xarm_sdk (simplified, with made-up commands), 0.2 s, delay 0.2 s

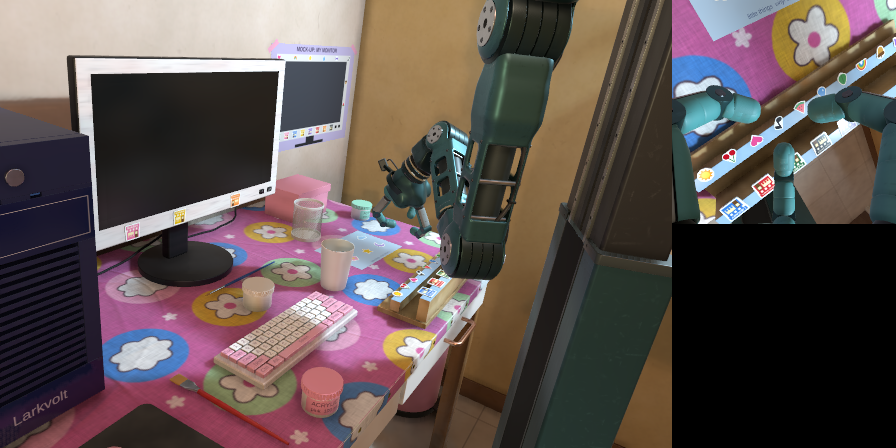R 194 -307 140, -7 -43 -90, -97 -19 17, 42, tips 0 -29 137, 25 15 137, -26 15 136. Base. Camera 188 798 548, 14 -92 -36, -98 -19 11
arm.set_servo_cartesian([194.4, -306.8, 140.3, 169.3, -23.5, -74.6])
arm.set_gripper_position(243)
arm.move_thumb(0.0, -29.4, 136.6)
arm.move_index(25.4, 14.7, 136.9)
arm.move_middle(-25.6, 14.8, 136.2)
base.move(0.0, 0.0, 0.0)

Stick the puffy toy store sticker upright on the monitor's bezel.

arm.set_servo_cartesian([94.5, -341.7, 119.1, 176.2, -11.3, -97.0])
arm.set_gripper_position(244)
arm.move_thumb(0.0, -29.3, 136.6)
arm.move_index(26.0, 14.5, 136.9)
arm.move_middle(-25.8, 14.7, 136.1)
base.move(-0.1, 0.0, 0.0)
